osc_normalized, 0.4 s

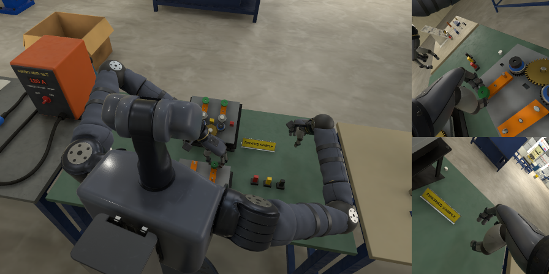R 621 -322 132, 0 0 -100, 94 34 0, 48, tips 15 15 124, 24 78 126, 6 78 125, -10 40 65, -21 39 59. L 399 -37 89, 0 0 -100, -6 100 0, 20, tips 17 -29 124, 23 -67 125, 6 -61 124, -10 -43 56, -22 -42 51. Base. Camera -210 -192 938, 64 21 -74, 35 -94 4

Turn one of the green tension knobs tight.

[0.000, 0.000, 0.000, 0.000, 0.000, 0.000, -0.01, 0.000, 0.000, 0.000, 0.000, 0.000, 0.000, 0.000, 0.000, 0.000, 0.000, 0.000, 0.000, 0.000, 0.000, 0.000, 0.000, 0.000, 0.000, 0.000, 0.000, 0.000, 0.56, 0.040, 0.189, 0.076, 0.011, -0.124, 0.038, -0.002, -0.069, 0.032, 0.000, 0.000, 0.000, 0.000, 0.000, 0.000, 0.000, 0.000, 0.000]
